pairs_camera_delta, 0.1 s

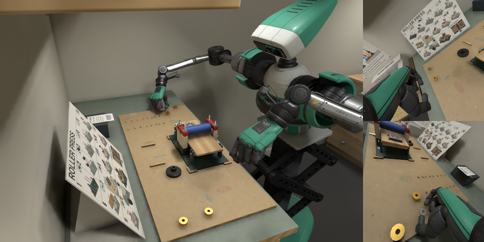R -95 -54 1370, 21 90 37, -42 43 -80, 16, tips 17 25 107, 17 69 108, 6 44 74, -10 40 66, -21 39 59. L 184 115 697, -2 88 47, 93 -16 32, 12, tips 17 -28 107, 17 -66 108, 7 -43 74, -10 -40 66, -21 -39 59. Base. Camera 1415, 1 -88 -47

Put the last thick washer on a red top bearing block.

R: position x=+1 y=+1 z=+0 grip=-4 thumb thumb_x=+0 thumb_y=+4 thumb_z=+0 index index_x=+0 index_y=-4 index_z=+0 middle middle_x=+0 middle_y=+0 middle_z=+0 ring ring_x=+0 ring_y=+0 ring_z=+0 little little_x=-1 little_y=+0 little_z=+0 | L: position x=+0 y=+0 z=+0 grip=+1 thumb thumb_x=+0 thumb_y=+0 thumb_z=+0 index index_x=+0 index_y=+0 index_z=+0 middle middle_x=+0 middle_y=+0 middle_z=+0 ring ring_x=+0 ring_y=+0 ring_z=-1 little little_x=+1 little_y=+0 little_z=+0 | base forward=+0 left=+0 turn_left=+0.0
